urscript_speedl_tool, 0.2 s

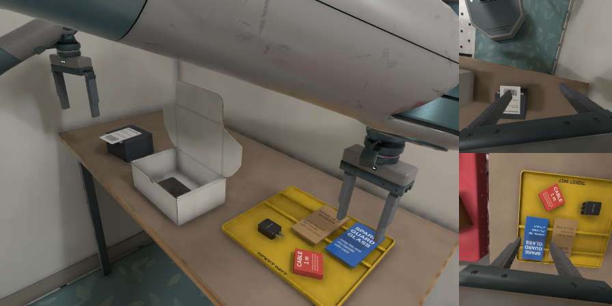R 300 432 523, -1 100 0, -64 0 77, 76. L -469 338 939, 0 100 0, -89 0 46, 128. Base. Camera 502, 2 46 89, 100 -4 0

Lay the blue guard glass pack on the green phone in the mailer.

speedl(in_tool([0.000, 0.000, 0.000, 0.00, 0.00, 0.00]), a=5) # right
rq_move(103) # right
speedl(in_tool([0.000, 0.000, 0.000, 0.00, 0.00, 0.00]), a=5) # left
rq_move(0) # left
set_base([0.000, 0.000, 0.00])
